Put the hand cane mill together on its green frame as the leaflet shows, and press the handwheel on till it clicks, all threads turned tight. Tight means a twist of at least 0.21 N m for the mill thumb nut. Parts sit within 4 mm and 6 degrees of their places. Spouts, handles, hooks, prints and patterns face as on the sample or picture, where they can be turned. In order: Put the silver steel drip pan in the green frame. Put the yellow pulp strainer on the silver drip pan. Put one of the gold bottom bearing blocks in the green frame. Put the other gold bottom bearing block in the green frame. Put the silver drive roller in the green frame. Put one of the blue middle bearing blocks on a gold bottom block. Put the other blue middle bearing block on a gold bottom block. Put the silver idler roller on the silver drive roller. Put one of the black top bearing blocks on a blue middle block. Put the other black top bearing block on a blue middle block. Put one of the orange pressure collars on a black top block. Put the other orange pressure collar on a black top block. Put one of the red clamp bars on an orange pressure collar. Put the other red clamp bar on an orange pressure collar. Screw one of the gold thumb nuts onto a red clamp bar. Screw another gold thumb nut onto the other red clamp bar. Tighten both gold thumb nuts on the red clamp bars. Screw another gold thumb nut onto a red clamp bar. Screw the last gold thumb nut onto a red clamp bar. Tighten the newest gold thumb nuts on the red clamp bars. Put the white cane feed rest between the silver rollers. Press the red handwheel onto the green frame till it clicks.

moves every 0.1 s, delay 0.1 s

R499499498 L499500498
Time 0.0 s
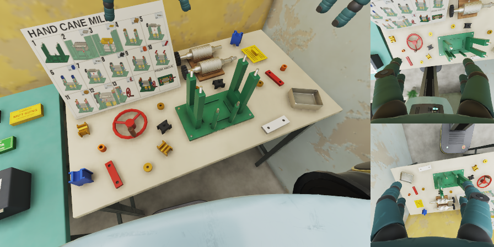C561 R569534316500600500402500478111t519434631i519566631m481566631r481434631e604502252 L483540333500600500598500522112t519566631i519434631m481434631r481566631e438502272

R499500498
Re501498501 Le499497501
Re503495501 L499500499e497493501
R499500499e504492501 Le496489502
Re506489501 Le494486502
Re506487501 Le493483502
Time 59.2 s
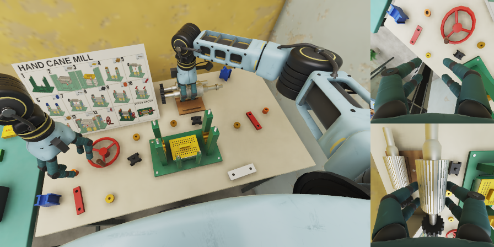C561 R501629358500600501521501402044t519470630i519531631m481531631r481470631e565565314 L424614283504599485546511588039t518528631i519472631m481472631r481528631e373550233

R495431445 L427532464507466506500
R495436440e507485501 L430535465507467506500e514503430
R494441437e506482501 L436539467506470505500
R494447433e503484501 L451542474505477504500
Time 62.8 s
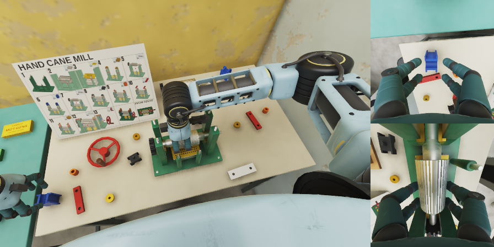C561 R495636309500600500521500402044t519470630i519531631m481531631r481470631e570569313 L387641267500600500486500599039t518528631i519472631m481472631r481528631e376552199

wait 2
L501499499
hold
R502500499t500514497i500477494m500477494r500522494 L501501498500499500500
R502499499t500499500i500499500m500500501r500499500 L502506497
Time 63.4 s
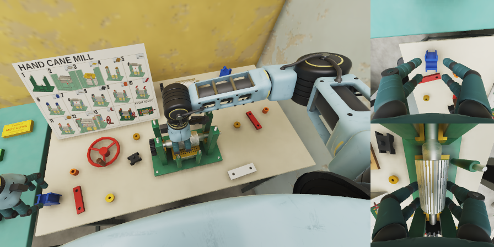C561 R495638310500600500521500402044t519470630i519531631m481531631r481470631e570569313 L387641267500600500486500599039t518528631i519472631m481472631r481528631e376552199

Rt500498500i500502500m500502500r500498500 L503513497500498500500
R501498499t500496500i500504500m500504500r500496500 L503519498
R501495499t500495500i500505500m500505500r500495500 L502519499t500494500i500504500m500504500r500495500
R501488499t500495501i500505500m500505500r500495500 L502516499
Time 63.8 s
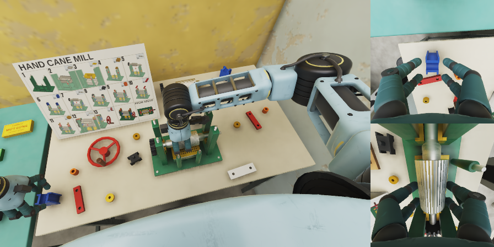C561 R495638310500600500521500402050t519467630i519534631m481534631r481467631e570569313 L387645267500600500485500599039t518528631i519472631m481472631r481528631e375552201

R501474499t500497501i500503500m500503500 L501510499t500494500i500504500m500504500r500495500
R501457499m500501500 Lt500496500i500504500m500504500r500495500
R501442499 Li500504500m500504500r500496500
R502431499 Li500501500m500504500
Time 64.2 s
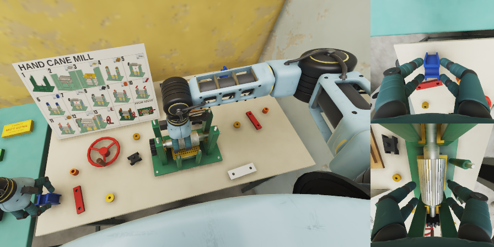C561 R495631310500600501521501402059t519462631i519537631m481538631r481462631e571566314 L387649267500600500484500599029t518521631i519476631m481476631r481522631e375552204

R503429500 Lt500495499i500505499m500505499r500495499
R505432500 Lt500489496i500514496m500514496r500486495
R517441501 L501496499t500484493i500523491m500522491r500477490
R537452503 L501490499t500484493i500524490m500523490r500477490
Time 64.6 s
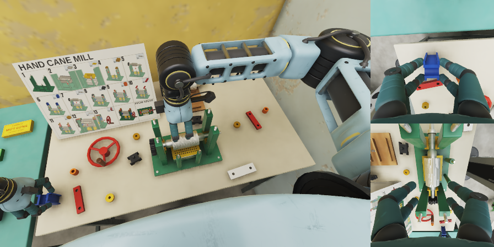C561 R495609310500600501521501402059t519462631i519537631m481538631r481462631e572557315 L387649267500600500484500599026t518519631i519477631m481478631r481520631e375552204

R558466506 L503477500500501500500t500486494i500525490m500523490
R574480508 L507462502500502500500
R582490509 L519451508500506500500
R586496510 L535447515500511500500
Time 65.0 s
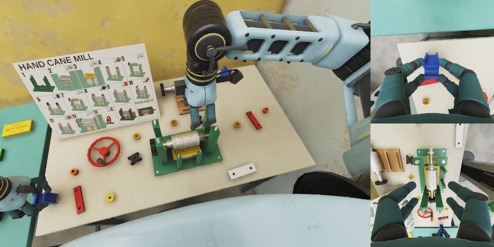C561 R510596311500600501521501402059t519462631i519537631m481538631r481462631e587552310 L388643267500600500485500599024t518518630i519478631m481479631r481519630e376552201

R586499510 L550449521500516500500
R586499510 L561455526500520500500
R583499509 L567460528500522500500
R578499508 L570463529500523500500
